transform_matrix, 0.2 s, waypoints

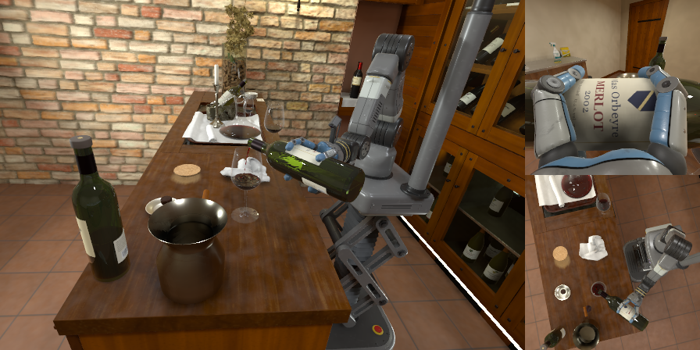R 384 350 1168, 77 64 0, 45 -54 -71, 89, tips 0 -56 122, 53 0 123, 0 46 123, -47 0 122. Camera 537 888 1432, -11 -88 -46, -99 9 7
matrix: 0.459 0.445 0.769 0.384 -0.547 -0.540 0.639 0.350 0.700 -0.714 -0.004 1.168; gripper: 0.089; thumb: 0.000 -0.056 0.122; index: 0.053 0.000 0.123; middle: 0.000 0.046 0.123; ring: -0.047 0.000 0.122

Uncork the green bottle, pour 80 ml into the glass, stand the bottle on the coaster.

matrix: 0.455 0.450 0.769 0.383 -0.537 -0.550 0.639 0.350 0.710 -0.704 -0.009 1.169; gripper: 0.073; thumb: -0.001 -0.025 0.121; index: 0.018 0.012 0.119; middle: -0.011 -0.005 0.099; ring: 0.005 0.011 0.100
